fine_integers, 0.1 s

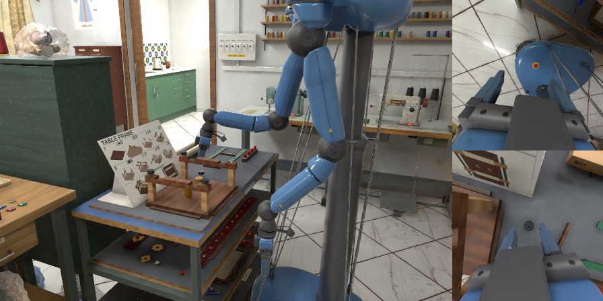R 526 -227 872, 24 6 -97, 22 -98 -1, 48. L 176 216 623, 0 0 -100, 0 -100 0, 94. Base. Camera 154 1357 1436, 14 -94 -30, -99 -15 0
52593,-22701,87238,-30653,-3390,-3814,4767,17581,21615,62298,31394,-34,57,9400,0,0,0

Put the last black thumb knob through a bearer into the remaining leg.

52503,-22711,85910,-30694,-3387,-3845,5067,17576,21619,62290,31395,-34,52,9400,2,8,1
